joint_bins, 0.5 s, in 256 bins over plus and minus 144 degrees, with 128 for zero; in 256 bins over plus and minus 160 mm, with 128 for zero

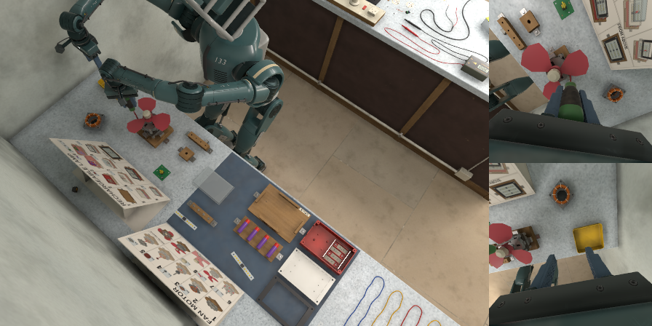R joints 131 53 -119 90 -66 95 22, 471 -323 295, 1 0 -100, 18 -98 0, 56. L joints 115 -8 -105 62 121 -86 122, 464 -101 247, 0 0 -100, 83 -55 0, 29. Torso joints 366. Base. Camera 599 780 1422, -25 -31 -92, -77 64 0

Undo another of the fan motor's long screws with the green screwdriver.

128 128 128 128 128 128 128 129 125 128 133 127 123 125 85 2 128 128 128 128
